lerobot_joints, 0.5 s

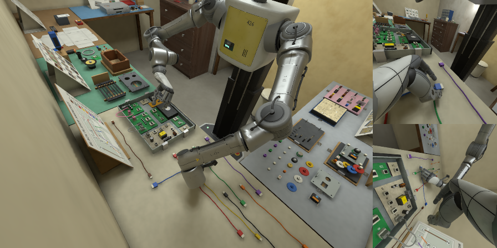R joints 39 49 -56 128 46 -46 -39, 573 -48 199, 64 18 -74, -26 96 0, 21, tips 14 25 134, 16 76 135, 6 47 80, -11 44 71. L joints 62 40 -91 61 138 -86 -70, 483 244 18, -69 15 -71, 21 98 0, 17, tips 15 -27 134, 16 -75 135, 7 -47 80, -11 -44 71. Torso joints 819. Base. Camera 896 491 760, -47 -48 -74, -77 63 7
{"right_j1.pos": 39.3, "right_j2.pos": 48.7, "right_j3.pos": -55.8, "right_j4.pos": 127.8, "right_j5.pos": 45.8, "right_j6.pos": -46.0, "right_j7.pos": -38.5, "right_grip.pos": 20, "right_thumb_x.pos": 14.3, "right_thumb_y.pos": 24.6, "right_thumb_z.pos": 133.7, "right_index_x.pos": 16.4, "right_index_y.pos": 76.2, "right_index_z.pos": 135.4, "right_middle_x.pos": 6.3, "right_middle_y.pos": 46.6, "right_middle_z.pos": 80.3, "right_ring_x.pos": -10.7, "right_ring_y.pos": 43.6, "right_ring_z.pos": 71.3, "left_j1.pos": 61.9, "left_j2.pos": 39.8, "left_j3.pos": -91.4, "left_j4.pos": 61.2, "left_j5.pos": 138.1, "left_j6.pos": -85.5, "left_j7.pos": -69.7, "left_grip.pos": 17, "left_thumb_x.pos": 14.7, "left_thumb_y.pos": -27.2, "left_thumb_z.pos": 134.2, "left_index_x.pos": 16.4, "left_index_y.pos": -74.6, "left_index_z.pos": 135.4, "left_middle_x.pos": 7.1, "left_middle_y.pos": -47.1, "left_middle_z.pos": 80.0, "left_ring_x.pos": -10.8, "left_ring_y.pos": -43.5, "left_ring_z.pos": 71.0, "t1.pos": 819.3, "forward.pos": 0.0, "left.pos": 0.0, "turn_left.pos": 0.0}

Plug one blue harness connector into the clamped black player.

{"right_j1.pos": 39.3, "right_j2.pos": 48.7, "right_j3.pos": -55.8, "right_j4.pos": 127.7, "right_j5.pos": 45.8, "right_j6.pos": -46.0, "right_j7.pos": -38.5, "right_grip.pos": 20, "right_thumb_x.pos": 13.8, "right_thumb_y.pos": 24.5, "right_thumb_z.pos": 133.7, "right_index_x.pos": 16.2, "right_index_y.pos": 76.4, "right_index_z.pos": 135.3, "right_middle_x.pos": 6.2, "right_middle_y.pos": 46.6, "right_middle_z.pos": 80.4, "right_ring_x.pos": -10.7, "right_ring_y.pos": 43.7, "right_ring_z.pos": 70.8, "left_j1.pos": 61.4, "left_j2.pos": 38.5, "left_j3.pos": -92.5, "left_j4.pos": 59.3, "left_j5.pos": 138.6, "left_j6.pos": -85.2, "left_j7.pos": -71.2, "left_grip.pos": 17, "left_thumb_x.pos": 14.6, "left_thumb_y.pos": -27.3, "left_thumb_z.pos": 134.2, "left_index_x.pos": 15.8, "left_index_y.pos": -75.1, "left_index_z.pos": 135.3, "left_middle_x.pos": 7.1, "left_middle_y.pos": -47.3, "left_middle_z.pos": 80.1, "left_ring_x.pos": -10.9, "left_ring_y.pos": -44.3, "left_ring_z.pos": 70.5, "t1.pos": 819.0, "forward.pos": 0.0, "left.pos": 0.0, "turn_left.pos": 0.0}
